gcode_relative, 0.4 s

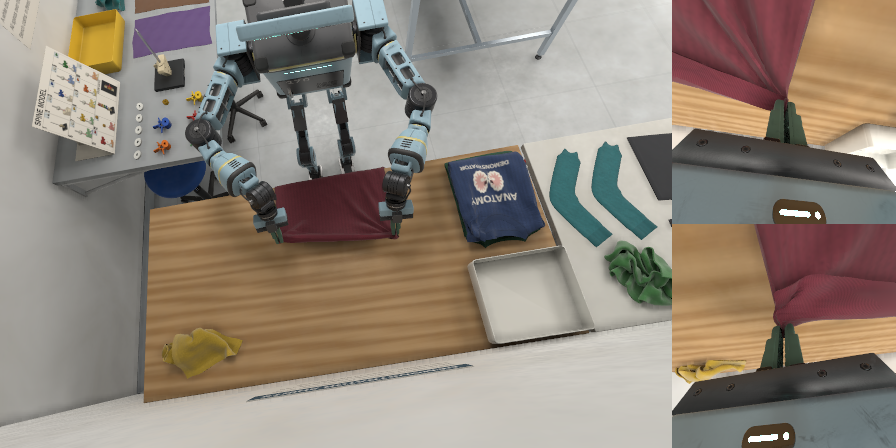R 719 -206 93, 48 3 -88, -10 99 -2, 5. L 756 216 93, 48 -4 -88, 8 100 0, 4. Base. Camera 1107 53 1270, -33 -4 -94, 14 99 -9

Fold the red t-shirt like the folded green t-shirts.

T1 G91 G1 X0.0 Y0.0 Z0.0 A0.0 B0.0 C0.0 S6.4
T2 G91 G1 X0.0 Y0.0 Z0.0 A0.0 B0.0 C0.0 S0.0
M100 (base) 34.9 0.0 0.0
